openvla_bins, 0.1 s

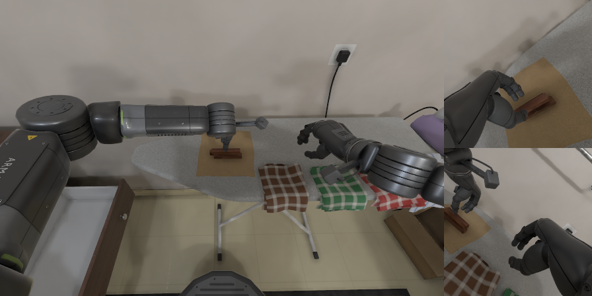R 227 -3 530, -11 29 95, -24 -94 25, 20, tips 15 29 125, 23 64 126, 6 64 125, -10 40 66, -21 39 60. L 12 -15 667, 1 65 76, 1 76 -65, 24, tips 15 -27 124, 24 -67 125, 7 -66 125, -10 -40 66, -21 -39 59. Base. Head 0 49. Camera 1440, 0 -65 -76

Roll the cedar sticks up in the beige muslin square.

123 129 132 123 128 126 24 128 127 128 128 129 128 128 128 128 128 128 128 128 128 128 123 130 125 128 131 132 50 128 128 128 128 128 128 128 128 128 128 128 128 128 128 128 128 128 128 128 128
